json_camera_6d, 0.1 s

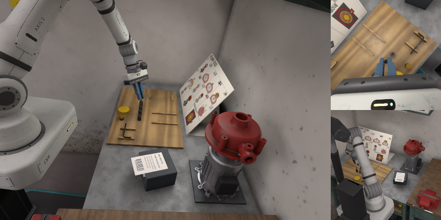R -116 -63 953, 21 93 31, -68 37 -63, 9. Base. Camera 637, 11 -81 -58
{"arm": {"position": [-0.116, -0.063, 0.953], "rotation": [0.701, 0.084, -0.708, -0.682, 0.366, -0.632], "gripper": 0.009}, "base": [0.000, 0.000, 0.000]}

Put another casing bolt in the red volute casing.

{"arm": {"position": [-0.097, -0.073, 0.913], "rotation": [0.698, 0.073, -0.712, -0.683, 0.368, -0.631], "gripper": 0.000}, "base": [0.000, 0.000, 0.000]}
